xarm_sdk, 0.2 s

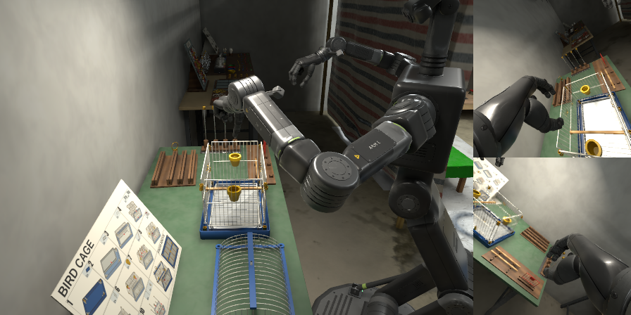R 489 -286 377, 26 22 -94, 72 61 34, 22, tips 15 28 125, 23 65 126, 6 66 125, -10 40 66, -21 39 59. L 489 292 377, 26 -22 -94, -72 61 -35, 55, tips 15 -12 124, 24 -82 125, 6 -82 126, -10 -40 66, -21 -39 60. Base. Camera -17 1134 752, 45 -78 -44, -87 -49 -2
right.set_servo_cartesian([488.8, -285.9, 377.1, 160.3, 0.2, 130.4])
right.set_gripper_position(199)
right.move_thumb(15.2, 28.1, 124.7)
right.move_index(23.3, 65.5, 125.5)
right.move_middle(6.2, 65.5, 125.5)
right.move_ring(-10.0, 39.8, 66.3)
right.move_little(-21.1, 39.5, 59.3)
left.set_servo_cartesian([488.7, 291.6, 376.6, -159.8, -0.1, -130.2])
left.set_gripper_position(489)
left.move_thumb(15.1, -11.7, 124.4)
left.move_index(23.8, -81.6, 125.2)
left.move_middle(6.4, -82.2, 125.6)
left.move_ring(-9.8, -39.9, 65.9)
left.move_little(-21.4, -38.6, 59.7)
base.move(0.0, 0.0, 0.0)

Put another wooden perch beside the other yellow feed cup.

right.set_servo_cartesian([488.0, -287.6, 377.1, 160.2, 0.2, 130.3])
right.move_thumb(15.3, 27.5, 124.6)
right.move_index(23.9, 65.2, 125.4)
right.move_middle(6.2, 65.4, 125.4)
right.move_ring(-10.1, 39.7, 65.9)
right.move_little(-21.6, 39.3, 58.6)
left.set_servo_cartesian([487.9, 289.9, 377.4, -159.8, 0.0, -130.2])
left.set_gripper_position(492)
left.move_thumb(15.2, -11.9, 124.4)
left.move_index(23.7, -81.8, 125.2)
left.move_middle(6.3, -82.2, 125.6)
left.move_ring(-9.8, -39.9, 65.8)
left.move_little(-21.0, -39.1, 59.3)
base.move(-6.9, -51.5, -0.1)
